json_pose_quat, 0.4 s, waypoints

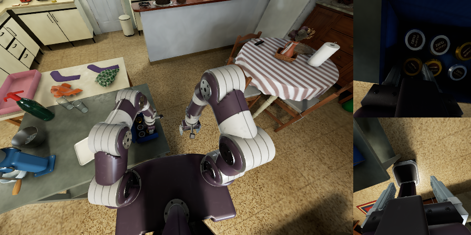R 318 -148 169, 0 0 -100, 0 -100 0, 94. L 439 121 38, -3 18 -98, 98 18 0, 53. Base. Camera 11 -12 859, 52 -9 -85, -17 -99 0
{"right": {"position": [0.318, -0.148, 0.169], "rotation": [0.000, 1.000, 0.000, -0.001], "gripper": 0.094}, "left": {"position": [0.439, 0.121, 0.038], "rotation": [0.070, -0.637, -0.766, -0.057], "gripper": 0.053}, "base": [0.000, 0.000, 0.000]}

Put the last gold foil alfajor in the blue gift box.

{"left": {"position": [0.439, 0.120, 0.023], "rotation": [0.066, -0.634, -0.768, -0.059], "gripper": 0.068}}
